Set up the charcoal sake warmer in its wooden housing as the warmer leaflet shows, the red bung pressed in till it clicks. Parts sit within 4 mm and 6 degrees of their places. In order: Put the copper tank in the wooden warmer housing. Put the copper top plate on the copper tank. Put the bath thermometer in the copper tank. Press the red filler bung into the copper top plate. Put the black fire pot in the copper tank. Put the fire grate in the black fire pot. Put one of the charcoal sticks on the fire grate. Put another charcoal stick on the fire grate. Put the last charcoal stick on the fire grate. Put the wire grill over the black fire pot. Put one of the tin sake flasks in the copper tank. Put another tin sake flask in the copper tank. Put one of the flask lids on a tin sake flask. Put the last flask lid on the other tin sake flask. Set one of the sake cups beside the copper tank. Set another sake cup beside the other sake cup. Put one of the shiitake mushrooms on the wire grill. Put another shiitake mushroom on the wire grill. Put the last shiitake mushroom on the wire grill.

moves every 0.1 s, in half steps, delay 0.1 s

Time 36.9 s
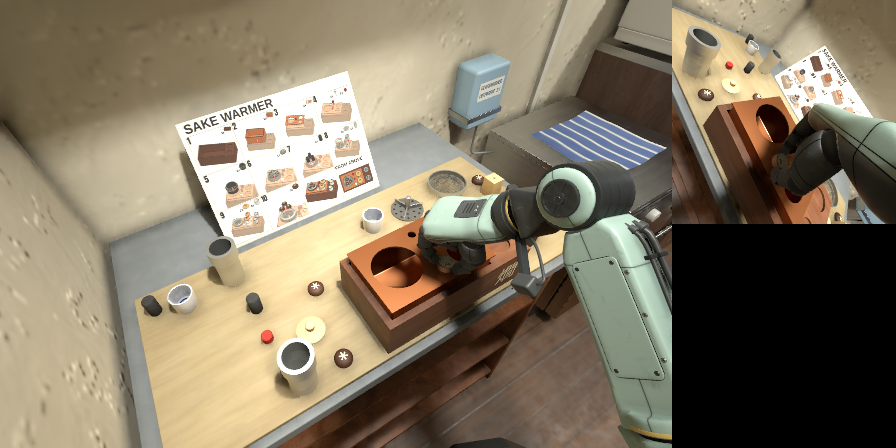C546 R539626345509598516418498557011t519535648i521576650m508554576r487552567e579604245

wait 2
Rt501508498i501491498
Rt499500500i500499500
Rt500499500i500501500
hold
Rt500499500i500501500
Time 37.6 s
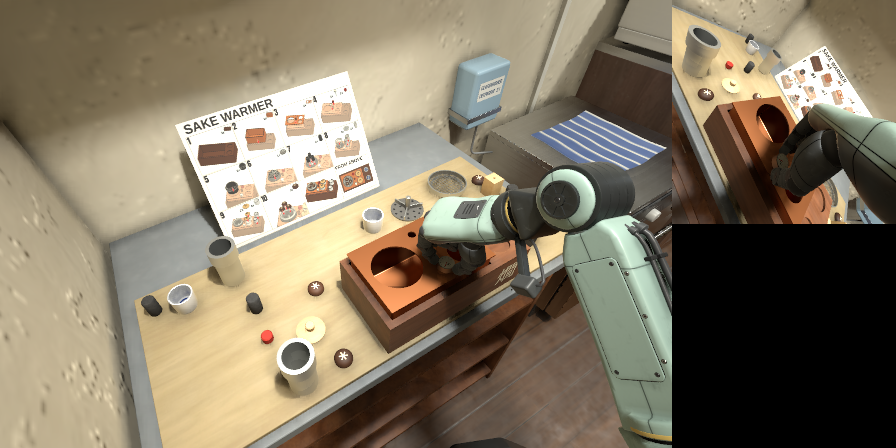C546 R539626345509598517418498557013t519534648i520578650m508554576r487552567e579604245

R500500500i500501500
Rt500496500i499505500m500500501r500500501
Rt501495500i499507500m500501504r500498505
Ri499507499m500500506r500499506
R500496500t500499500m500499504r500499506
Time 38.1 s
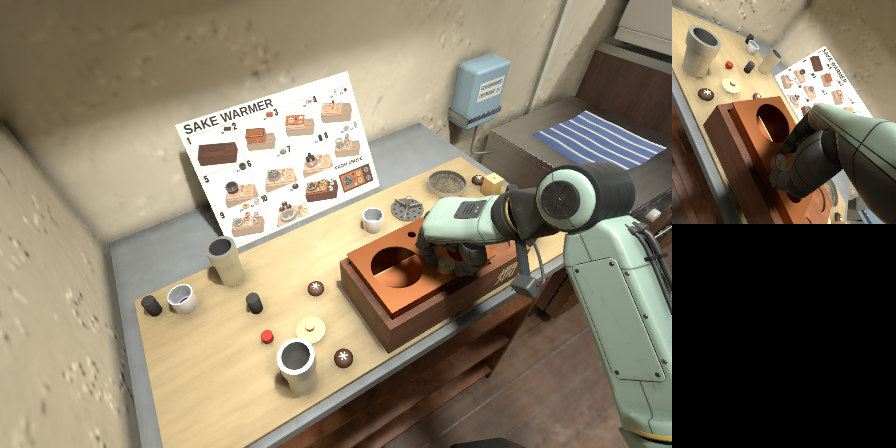C546 R539626345509598517418498557019t519530648i520582650m508554578r487551569e579604245

R500478500t500497500i500503500m500497506r500499506
R494460500t500495500i500504500m500498505r500498505
R467458494498498501500m500499505r500498504
R433466488496496501500i500502500m500501504
R409482483494496502500m500501503
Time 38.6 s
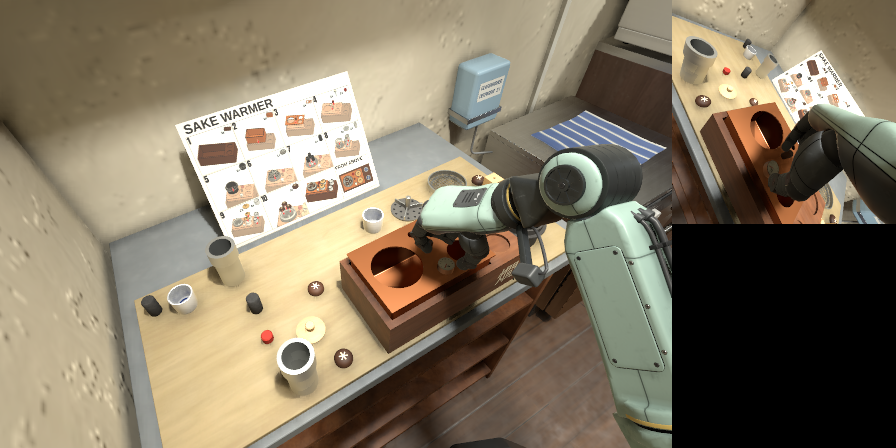C546 R536619344509598516418498557027t519524648i520589649m508552586r487549578e578604249

R397498480493494504500r500500501
R395508481494492506500
R395512481494492506500
R397516480494494506500
R395520479494494506500
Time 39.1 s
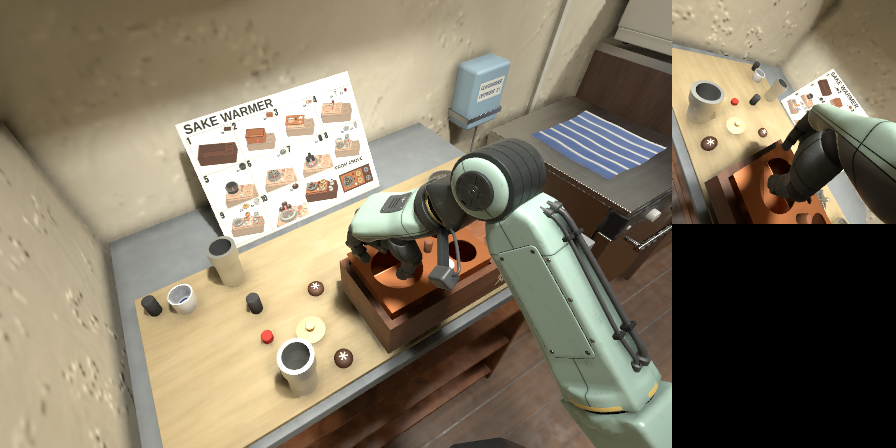C546 R508618339506599511415499552029t519523648i520590650m508552589r487548580e573603258

R397524480494494506500
R397524480494492506500
R397528480494492506500
R400534481494494506500
R404540482494494506500
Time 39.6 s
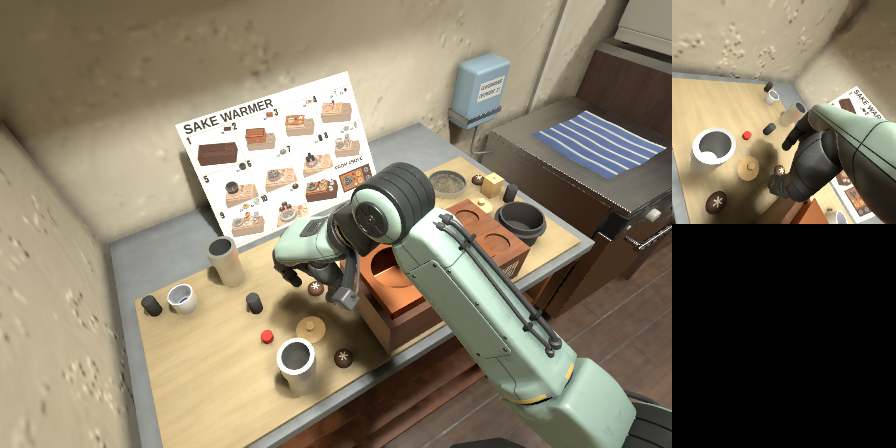C546 R479625333502600505412499547029t519523648i520590650m508552589r487548580e564602265

R409546483494494506500
R431552488497496505500
R458552492499498504500
R482532495
R498512501
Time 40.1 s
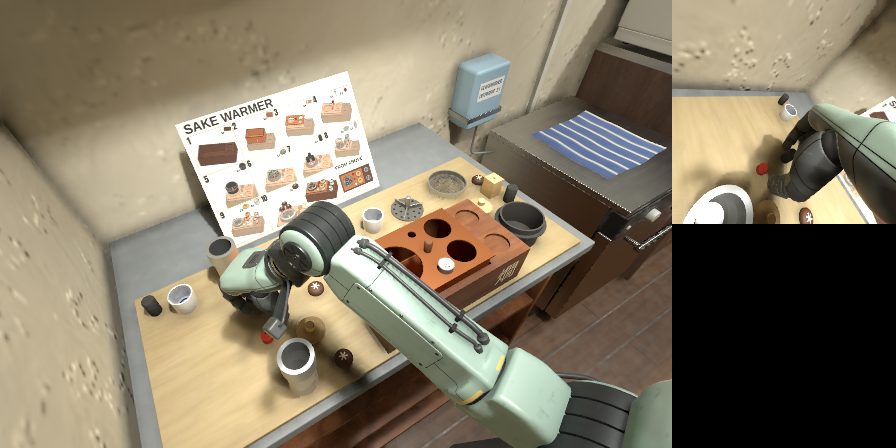C546 R458637329499600501410499543029t520523648i520590650m508552589r487548580e555599268

hold
hold
R500500500
hold
R500512500t500503500i500498500
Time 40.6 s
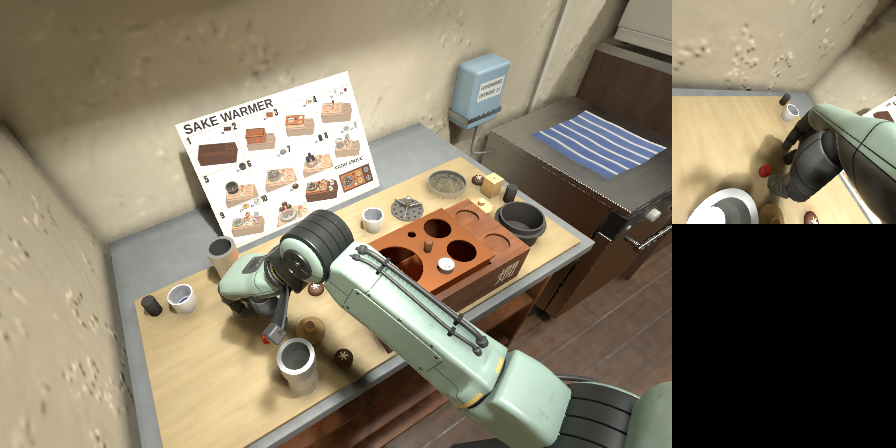C546 R458639329498600501410498543029t520523648i520590650m508552589r487548580e555600268

R500536500t500504500i500496500
R500552500
R500552500t500504500i500496500
R498542501i500496500
R500528500t500503500
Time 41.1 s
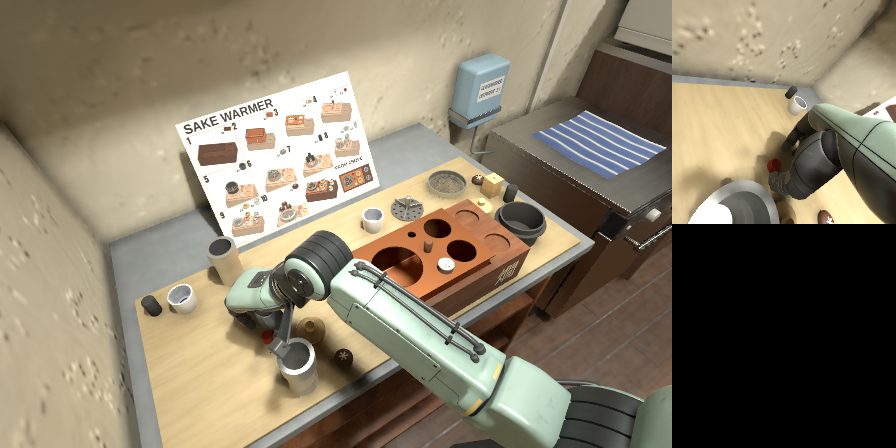C546 R458650329498600501410498543022t520528648i520585650m508552589r487548580e556600268

R500514500t500503500i500496500
Ri500496500
Rt499503500
Rt500503500i501496500
R500500500t500503500i501496500
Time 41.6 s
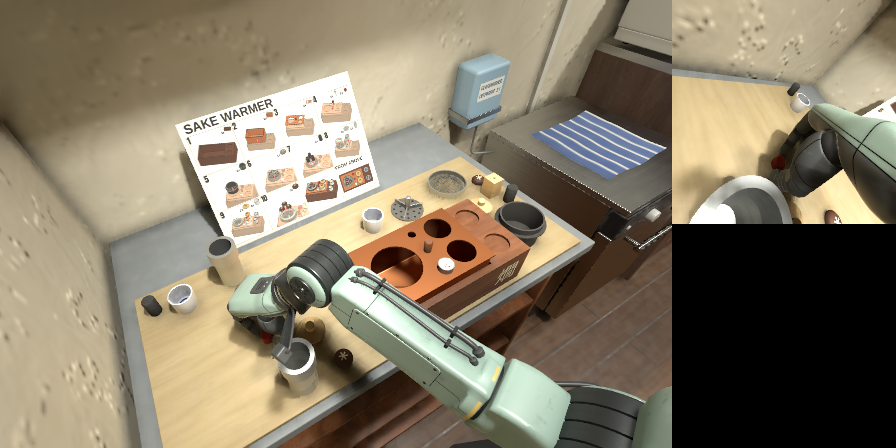C546 R457652329498600501410498543016t519532648i520580650m508552589r487548580e556600267

Rt500503500
Rt500503500i500496500
Rt500503500
Rt500503500i500496500
Rt500499500i500499500
Rt500504499i500496499r500500499
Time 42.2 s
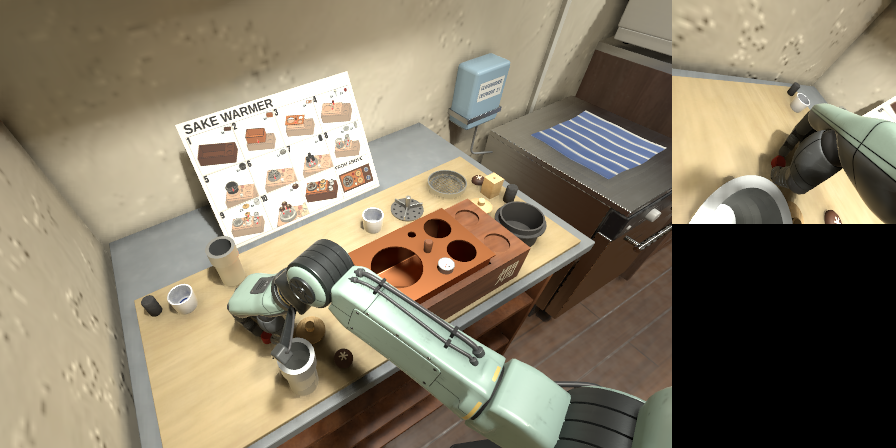C546 R457652329498600501410498543009t520536649i521575650m508552589r487548580e556600267

R500486500t501510497i502491497m500500496r500500497
R503460501t501515496i502487496r500500496
R513432507i502487496m500500496
R530414516t501514496m500500496r500500496
R548412527i502487496m500500496
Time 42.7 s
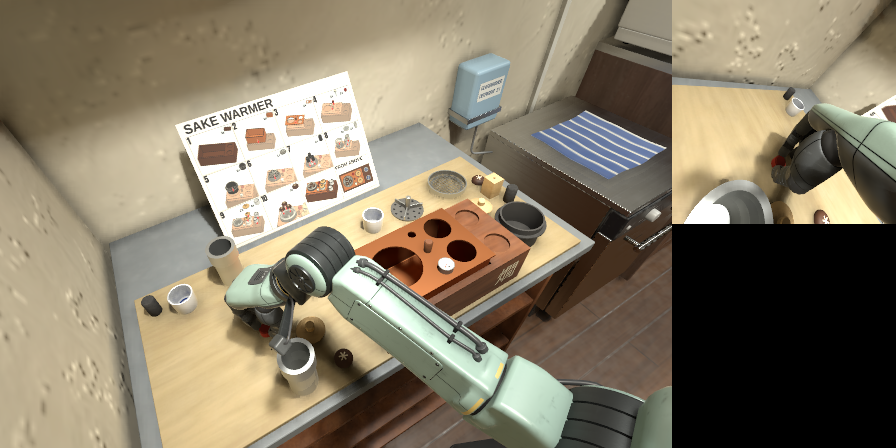C546 R459644329498600501410497543006t519538648i521573649m508553585r487548576e556600268

R563420534m500500496r500500497
R576432541m500500496r500501497
R583444545
R590456547t502513496m500500497r500501497
R593464548m500501497r500501497
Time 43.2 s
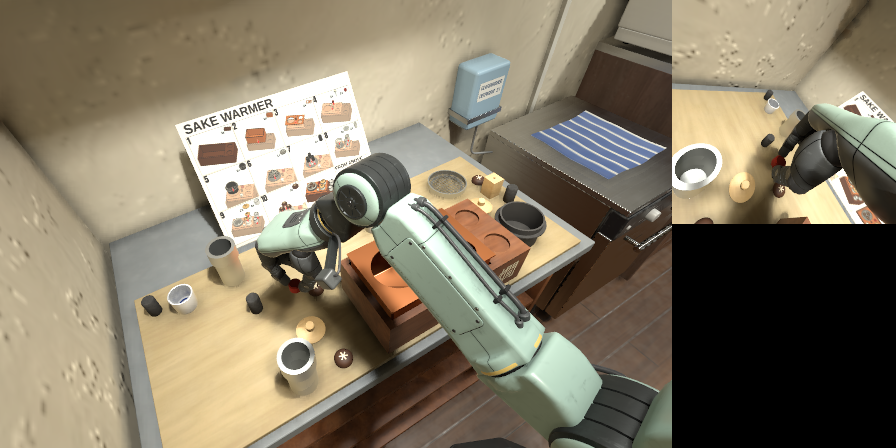C546 R476624339497600501410497543006t519538648i521573649m508553579r487549571e560600270

R593470550
R596474551
R597480553r500502499
R597486553
R599494553
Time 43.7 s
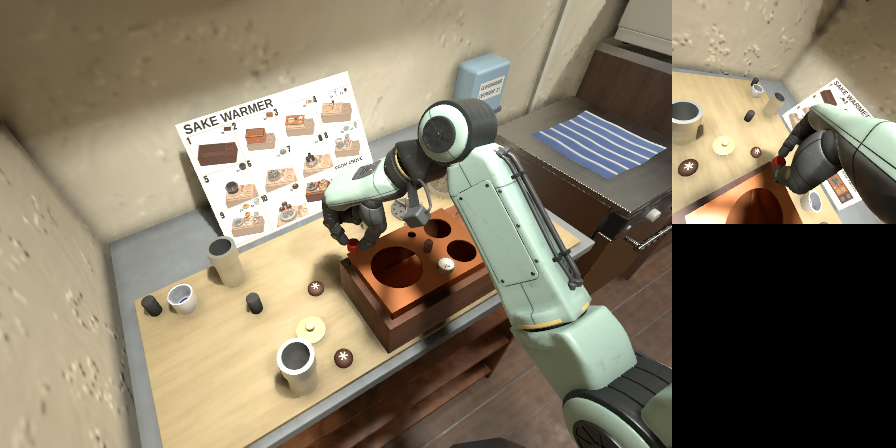C546 R502616353497600501410497543007t519538648i521573649m508554576r487551568e566600275

R599504553
R583518545
R561532533
R535532518
R513516507
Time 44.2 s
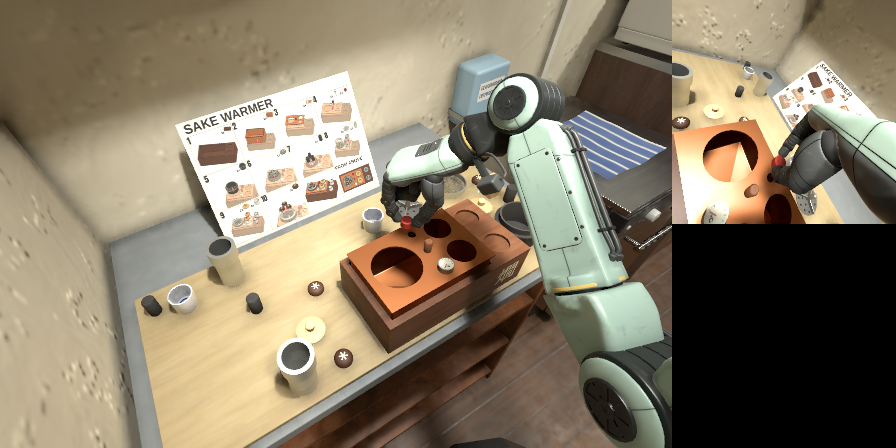C546 R525619365497600501410497543007t519538648i521573649m508554576r487552567e572599280

Rt503513496m500500499
hold
hold
R501506497
R503514497502500499500
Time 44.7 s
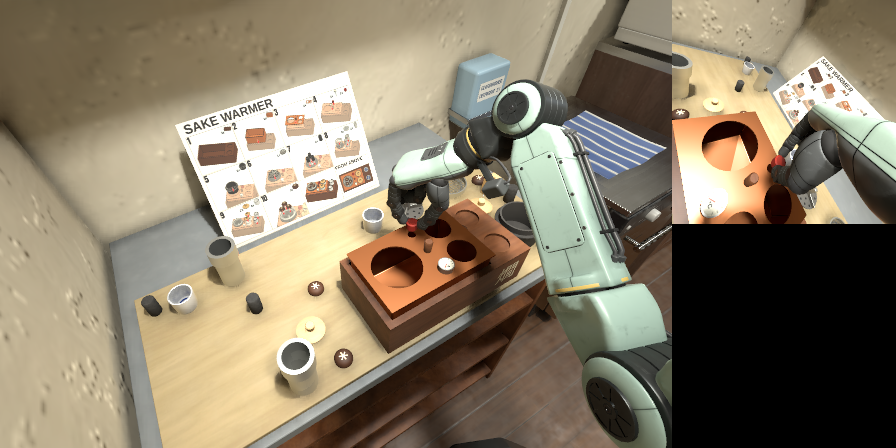C546 R527621366498600501410498543007t520538648i521573649m508554575r487552567e572599280

R501518497
R499518498
R500518500
R500516500
hold
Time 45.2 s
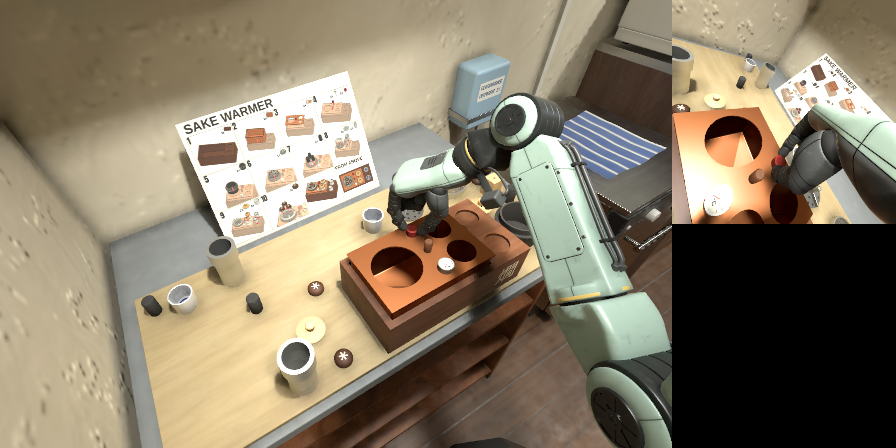C546 R527625366498600502410498543007t520538648i521573649m508554575r487552567e573600278

R500504500
hold
hold
R500500500
hold
hold
hold
R500500500
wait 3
R500502500t502510498i501491498
Rt500503499i500497499
Rt500499500i500501500
hold
Rt500499500i500501500
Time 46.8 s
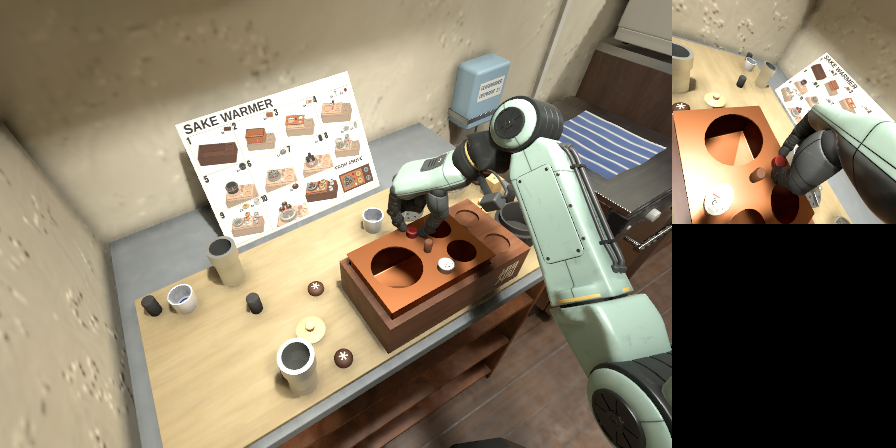C546 R527626366498600502410498543009t520536648i521575650m508554575r487552567e573600278

R500502500t500499500i500501500
Rt500497500i499503500
hold
R500496500i500501500
R500480500t501495500i500504500m500500502r500499502
R504462501t500492500i499508500m500499507r500498506
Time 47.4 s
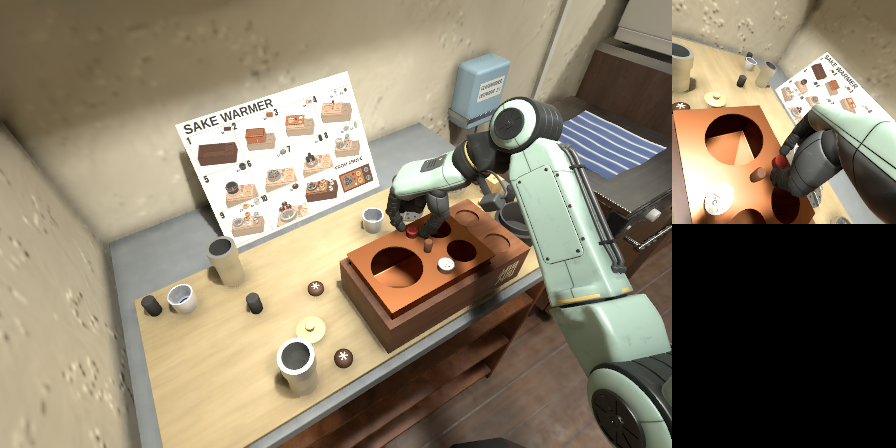C546 R527626366498600502410498543014t520533648i521578650m508554575r487552567e573600278

R530460509t500489500i499511500m500499510r500499506
R557466520498502501500t499489500i499512500m500498509r500499507
R578480528498506501500t500488501i500512500m499500507r500499506
R592494532500508500500t500488501i500512500r500498505
R594502531500508500500t500488500i500512500r500499503
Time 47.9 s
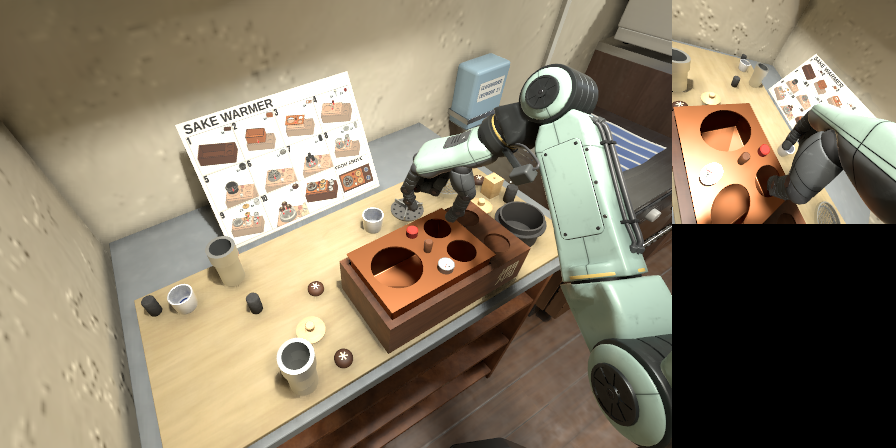C546 R538617370498600501411497545034t519519648i520593650m508552587r487550576e575598283

R594506531499508498500t500489500i500511500m500500501
R594510531499508498500t500489500i500511500r500500501
R592512532499508498500t500489500i500511500
R592514534499508498500t500489500i500511500
R592518532499508498500t500489500i500510500
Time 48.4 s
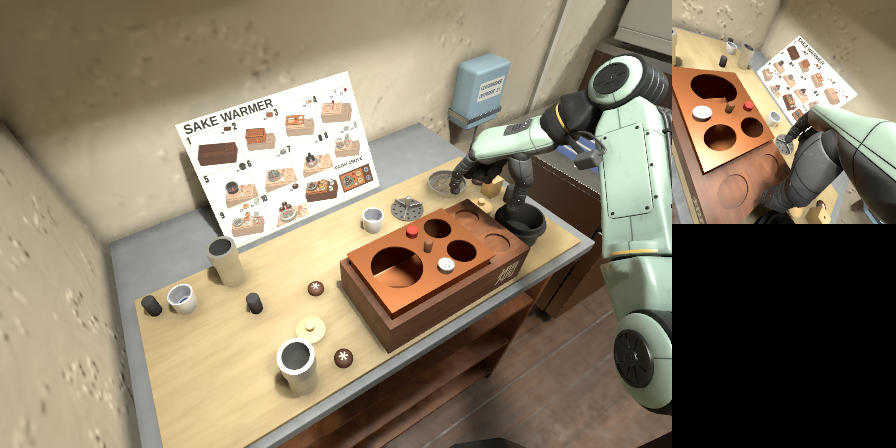C546 R564619379498600501414497551062t519501649i520611650m508552589r487549580e583596288

R592524532499508498500t500492499i500508499
R587530529499508498500
R568534523t500498500
R544534513501502497500
R519522507501502497500
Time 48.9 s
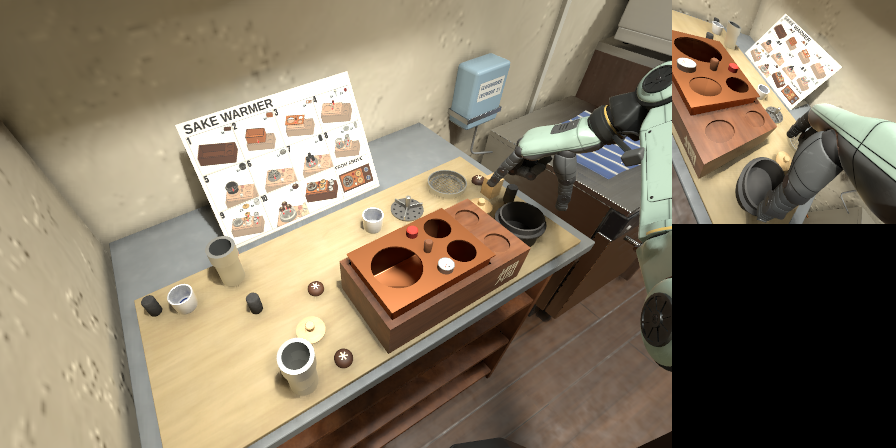C546 R588626387498600500418498557079t519490648i519623649m508552589r487549580e592593294

R504508501
hold
hold
R500522500t500504501i500496501
R500546500t500507501i500492501
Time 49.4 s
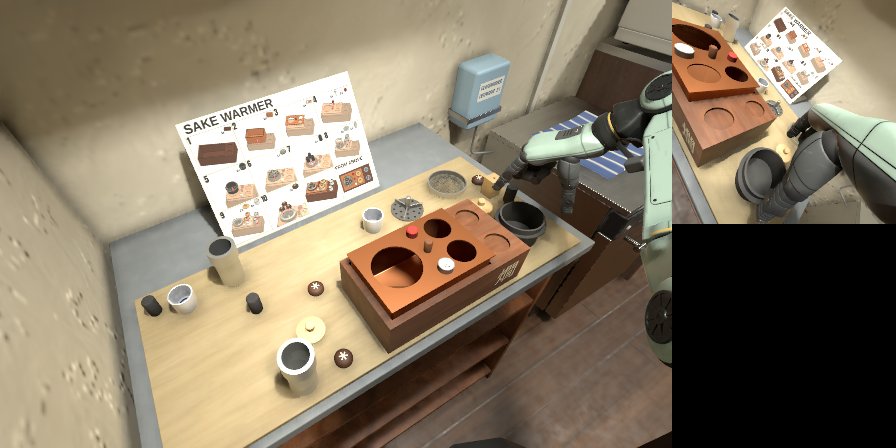C546 R590629387499600501418498558080t519489648i519623649m508552589r487549580e593593294

R498554501
R498548501t500504500i500495500
R499534498t500503500i500496500
R499520498t500503500i500496500
R500510500t500503500i500496500
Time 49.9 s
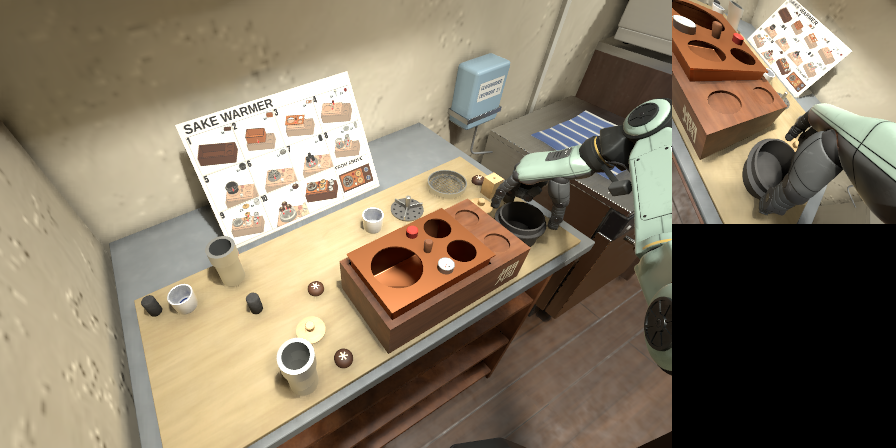C546 R590641387499600500418499557067t519497649i520613650m508552589r487549580e592594293

Rt500503500i500496500
Rt500503500i500496500
Rt500503500i500496500
Ri500501500
Rt500502500i500501500
Rt500503500i500494500
Rt500516500i501481500m500500497r500500497
Rt501528499i502469498m500500496r500500496
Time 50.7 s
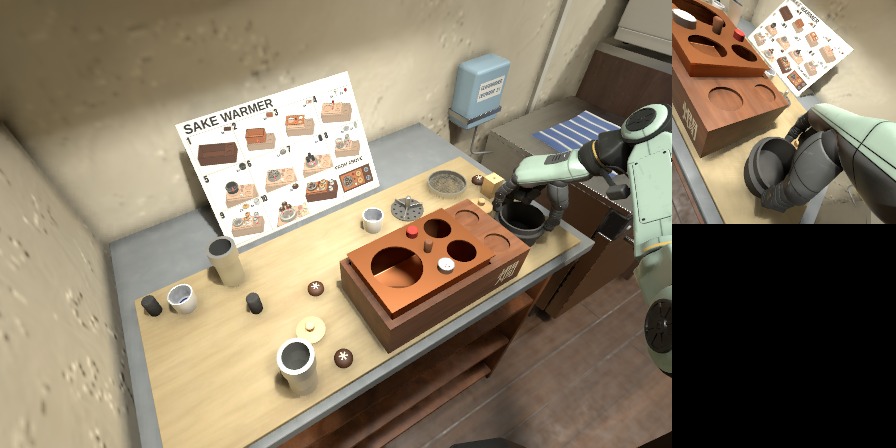C546 R590643387499600501418498558058t520503649i519607650m508552589r487549580e592594292

Rt502532498i503467497
Rt502534497i503466496m500500496r500500497
Rm500500496r500500497
R500494500r500500497
R498472501m500500496r500500497
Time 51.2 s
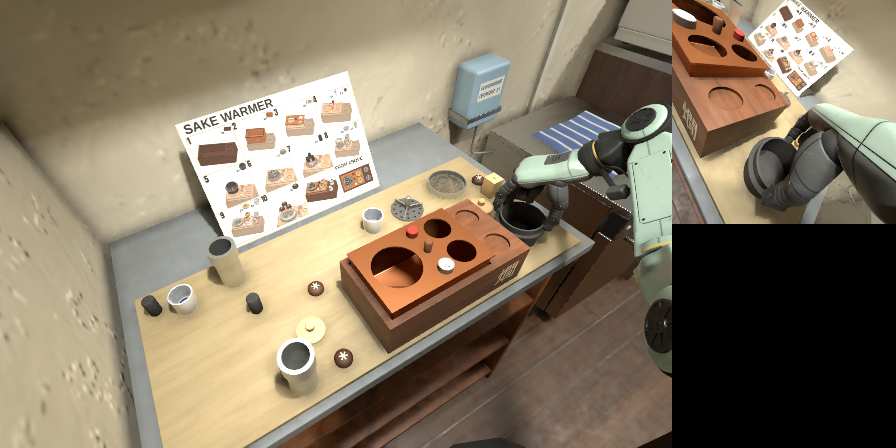C546 R590643387499600501418499557055t520505649i519605650m508552582r487549574e592594292

R496444501r500501497
R490418501500496500500t501533497m501500496r500501497
R482400502500494500500
R470394503500492500500m500501497r500501497
R454402502498492501500
